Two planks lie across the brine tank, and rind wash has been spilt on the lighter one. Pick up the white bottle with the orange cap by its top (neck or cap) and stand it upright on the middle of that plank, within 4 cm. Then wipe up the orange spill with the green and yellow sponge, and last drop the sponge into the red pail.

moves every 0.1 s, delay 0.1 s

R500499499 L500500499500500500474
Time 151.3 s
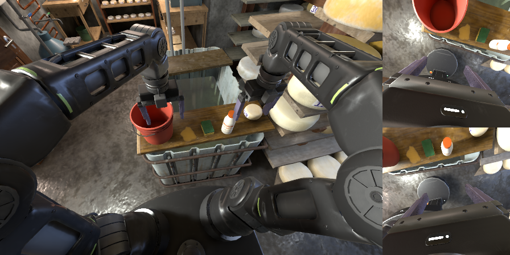C555 R554608338500600500597500523110e551535254 L475608333500600500597500523110e443535255

L502504502
L507510507
R499500499 L514520513501500500500
L520530520502500500500
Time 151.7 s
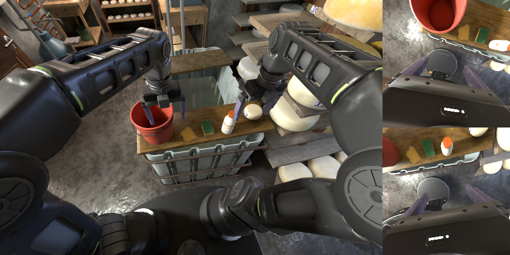C555 R554608338500600500597500523110e551535254 L478613337500600500597500523095e447536259

L523536524
L525537525502500500500
L526538525
L526539525502500500500
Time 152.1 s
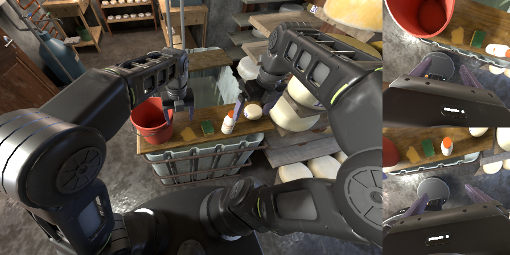C555 R554608338500600500597500523110e550535254 L489630348499600502597501523084e460541270

L526539526502500500500
L525538526503500500500
L525538526
L526538526502500499500
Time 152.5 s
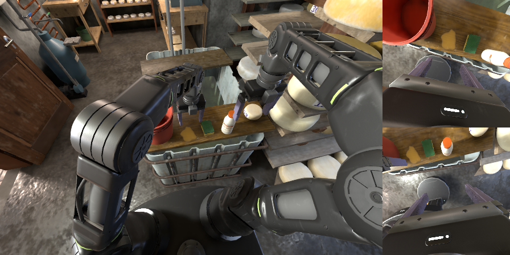C555 R554608338500600500597500523110e550535254 L499645358498600504597501523084e469548279

L526538526503499499500
L526538526
L526538526502500500500
L526538526502500500500
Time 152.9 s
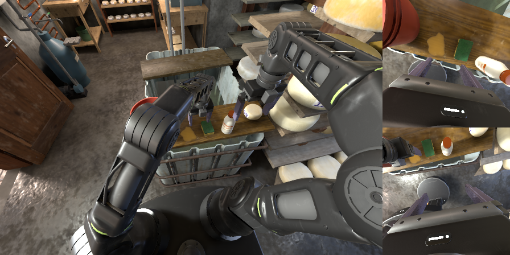C555 R554608338500600500597500523110e550535254 L512665371498600505597501524084e481568295

L524537525503500500500
L522536523
L518532518
L512524512502500499500
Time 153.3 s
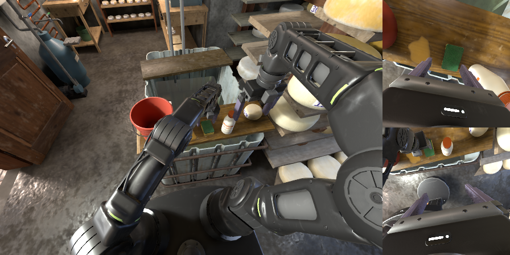C555 R554608338500600500597500523110e550535253 L522681381497600507597501524084e486591303

L506513506
L502504501
L500500500
hold
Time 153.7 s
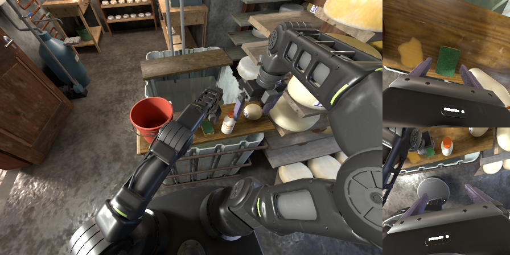C555 R554608338500600500597500523110e550535253 L523685383498600508597500524084e486595305

L499499499
L499503499
L500509500
L500515500
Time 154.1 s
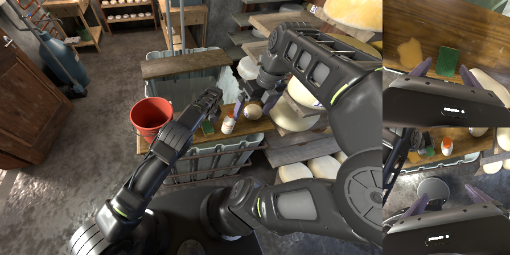C555 R554608338500600500597500523110e550535254 L523687383498600508597500524084e486597305

L500520499500500500460
L500519499500500500460
L500516499500500500460
L499509499500500500463
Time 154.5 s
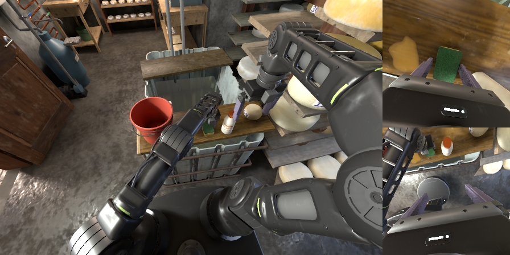C555 R554608338500600500597500523110e550535253 L524695383498600508597500524069e487603306

L499503499
hold
hold
hold
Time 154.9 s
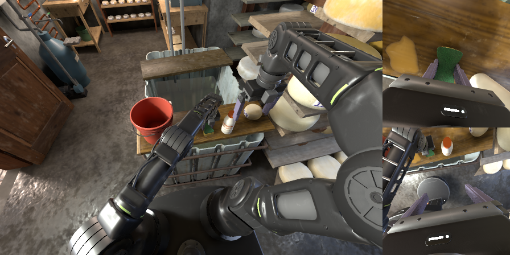C555 R554608338500600500597500523110e550535254 L524696383498600508597500524044e486604306

hold
R499503507500500500460 L498494498500497500500
R499508516500500500460 L496487498500494500500
R500517524500500500460 L493484498501490500500
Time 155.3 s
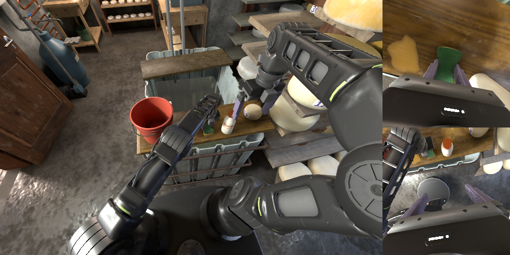C555 R554610342500600499597500523110e553535258 L523693383497600508596500528043e487601306

R500524530 L489485496500486500500
R500529533501500500465 L485487493500483500500
R499531534 L479490490500482500500e501473491
R499532534 L472492485500481500500e501469488
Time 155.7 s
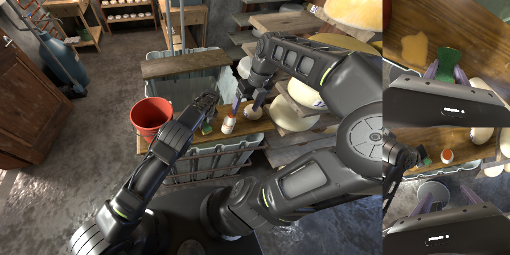C555 R554621354500600499597501523079e560536269 L518689381496600508588500548043e486594304

R500533535 L468495481500481500500
R500533535 L465498478500482500500
R500532534 L464501477499482500500
R500532531 L466502477499482501500
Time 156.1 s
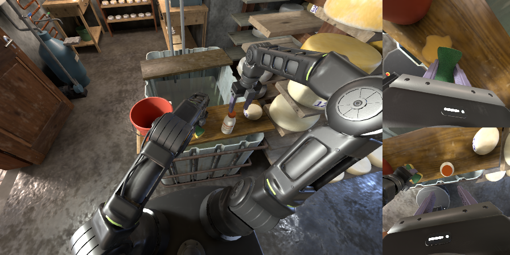C555 R555637372499600499597501523066e573547293 L502688372494600506568499573043e485576297

R499530527 L471503478500482501500
R500524518 L476503480500483500500
R500516510 L481504483499485500500
R500508504 L487505488499489501500
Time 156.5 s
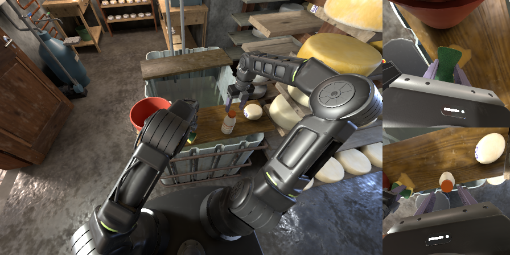C555 R555648380500600499597501523066e576554302 L492689364493600504550500587043e484571294

L492506493500493501500
L496504495
hold
hold
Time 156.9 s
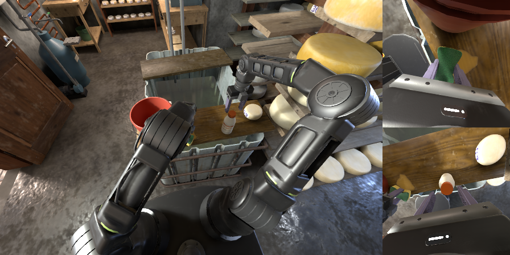C555 R555649381500600500597500523066e576555303 L489691361492600503541500591043e484570293

R499499499
hold
hold
R499498498
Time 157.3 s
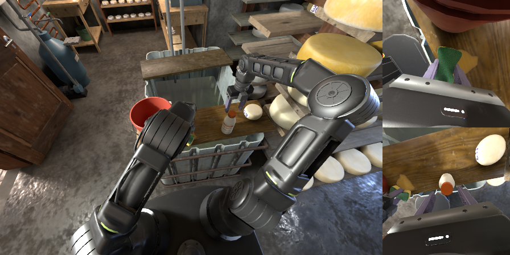C555 R555649381500600500597500523066e576555303 L489691361492600503542500591043e484570293

R498498498 L499499498
hold
R499499498
hold
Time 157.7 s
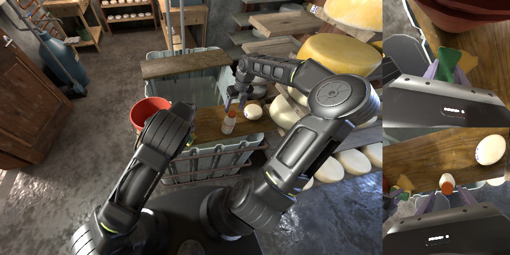C555 R554649381500600500597500523066e576554303 L489691361492600503542500591043e484570293

hold
R499505499
R499512498
R500518498
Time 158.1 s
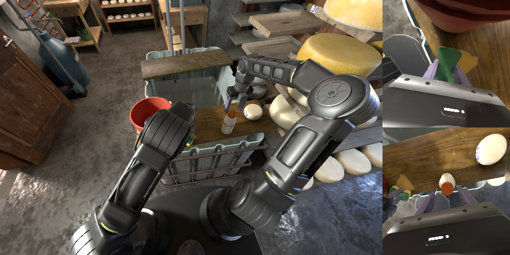C555 R554651381500600500597500523066e576555303 L489691361492600503542500591043e484570293

R500520499500500499460
R499518498500500500460e505508507
R499513498501500500460e505507504
R500507498501500500460e502503502
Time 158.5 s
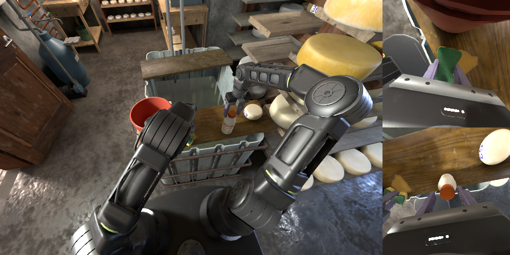C555 R554660380500600500597500523055e578558306 L489691361492600503542500591043e484570293

R499501499500500500460e500501502
R499498499500500500460e500501502
R499499499500500500490
R499499499500500500490
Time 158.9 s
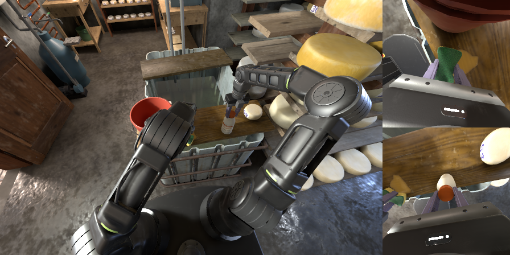C555 R554661380500600500597500523040e578558306 L489691361492600503542500591043e484570293

R499499499500500500490
hold
hold
hold
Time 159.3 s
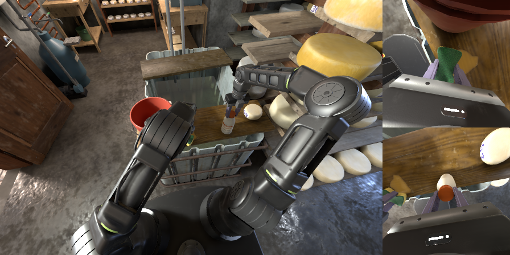C555 R554661380500600500597500523040e578558306 L489691361492600503542500591043e484570293

hold
hold
hold
hold
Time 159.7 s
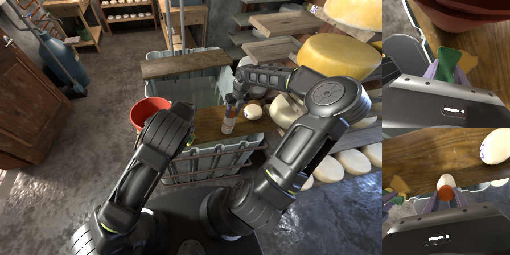C555 R554661380500600500597500523040e578558306 L489691361492600503542500591043e484570293

R498491500
R497482501
R492472504
R485467506
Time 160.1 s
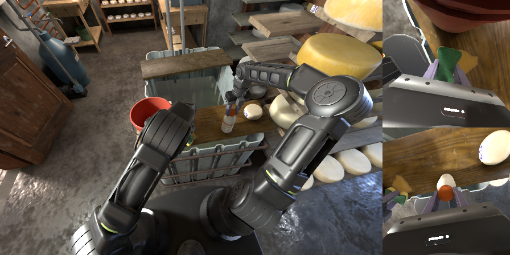C555 R554656381500600500597500523040e578557306 L489691361491600503542501591043e484570293

R478472510
R473481513
R465492516
R460501518
